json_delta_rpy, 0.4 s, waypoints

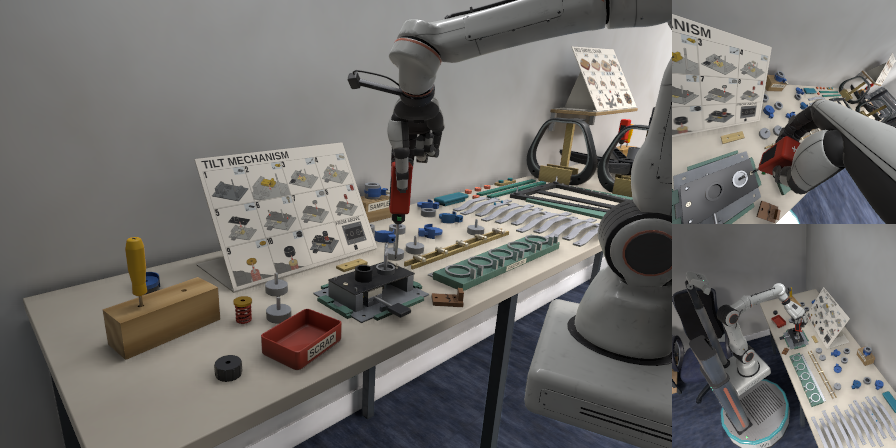R 508 -60 247, 1 2 -100, 32 -95 -1, 35, tips 16 40 176, 34 95 177, 9 98 179, -14 61 80, -31 60 72. Base. Camera 134 880 476, 47 -83 -31, -87 -49 1

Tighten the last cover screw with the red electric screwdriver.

{"arm": {"position": {"x": -0.6, "y": -1.5, "z": -6.9}, "grip": 0.15, "thumb": {"thumb_x": 5.4, "thumb_y": 36.2, "thumb_z": -12.1}, "index": {"index_x": -2.1, "index_y": -16.0, "index_z": -4.9}, "middle": {"middle_x": -0.8, "middle_y": -20.6, "middle_z": -7.6}, "ring": {"ring_x": -0.5, "ring_y": -0.2, "ring_z": 0.4}, "little": {"little_x": 0.6, "little_y": -0.1, "little_z": 0.0}}, "base": {"forward": 0.0, "left": -0.1, "turn_left": 0.0}}
